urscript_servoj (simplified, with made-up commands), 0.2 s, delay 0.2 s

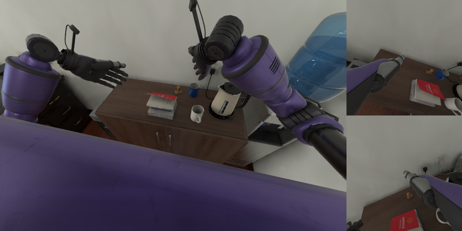R joints 68 12 -57 116 38 -96 130, 700 139 327, 13 78 -61, 84 -42 -36, 53, tips 97 182 130, 47 255 166, 8 269 179, -31 254 170, -70 217 147. L joints 14 51 12 127 75 -93 79, 603 421 240, -3 -76 -65, -82 -36 45, 52, tips 97 -182 130, 47 -251 170, 8 -269 178, -31 -253 170, -70 -215 149. Torso joints 474. Camera 120 16 682, 59 13 -80, 22 -98 0
right: servoj([1.1835, 0.2178, -0.9973, 2.0311, 0.6668, -1.6778, 2.2723])
right: rq_move(174)
right: set_thumb([0.097, 0.182, 0.130])
right: set_index([0.047, 0.255, 0.166])
right: set_middle([0.008, 0.269, 0.179])
right: set_ring([-0.031, 0.254, 0.170])
right: set_little([-0.070, 0.217, 0.147])
left: servoj([0.2469, 0.8983, 0.2162, 2.2195, 1.3165, -1.6314, 1.3732])
left: rq_move(176)
left: set_thumb([0.097, -0.182, 0.130])
left: set_index([0.047, -0.251, 0.170])
left: set_middle([0.008, -0.269, 0.178])
left: set_ring([-0.031, -0.253, 0.170])
left: set_little([-0.070, -0.215, 0.149])
set_torso([0.474])

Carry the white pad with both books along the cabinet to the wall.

right: servoj([0.9908, 0.2123, -0.9454, 2.1257, 0.5348, -1.6196, 2.4743])
right: rq_move(173)
right: set_thumb([0.098, 0.182, 0.130])
right: set_middle([0.008, 0.268, 0.179])
right: set_ring([-0.031, 0.253, 0.170])
right: set_little([-0.069, 0.215, 0.149])
left: servoj([0.1967, 0.7796, 0.2175, 2.2582, 1.2969, -1.5766, 1.5971])
left: rq_move(175)
